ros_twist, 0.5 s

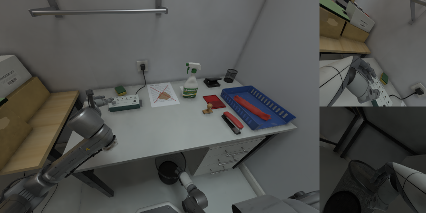R 389 -214 296, 44 9 -90, 88 18 45, 45, tips 14 20 134, 24 81 135, 7 82 135, -12 82 131. L 627 154 927, 78 -51 -37, -46 -86 21, 34, tips 14 -25 134, 25 -75 135, 6 -76 135, -11 -77 131. Base. Head -11 43. Camera 134 -16 1297, 72 -15 -68, -20 -98 0

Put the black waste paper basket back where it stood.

right_twist: {linear: {x: 0.004, y: 0.001, z: -0.081}, angular: {x: 0.00, y: 0.00, z: 0.00}}
right_gripper: {position: 0.045}
right_thumb: {thumb_x: 0.000, thumb_y: 0.000, thumb_z: 0.000}
right_index: {index_x: 0.000, index_y: 0.000, index_z: 0.000}
right_middle: {middle_x: 0.000, middle_y: 0.000, middle_z: 0.000}
right_ring: {ring_x: 0.000, ring_y: 0.000, ring_z: 0.000}
left_twist: {linear: {x: 0.000, y: 0.000, z: 0.000}, angular: {x: 0.00, y: 0.00, z: 0.00}}
left_gripper: {position: 0.034}
left_thumb: {thumb_x: 0.000, thumb_y: 0.000, thumb_z: 0.000}
left_index: {index_x: 0.000, index_y: 0.000, index_z: 0.000}
left_middle: {middle_x: 0.000, middle_y: 0.000, middle_z: 0.000}
left_ring: {ring_x: 0.000, ring_y: 0.000, ring_z: 0.000}
cmd_vel: {linear: {x: 0.000, y: 0.000}, angular: {z: 0.000}}
head: {pan: 0.00, tilt: 0.00}
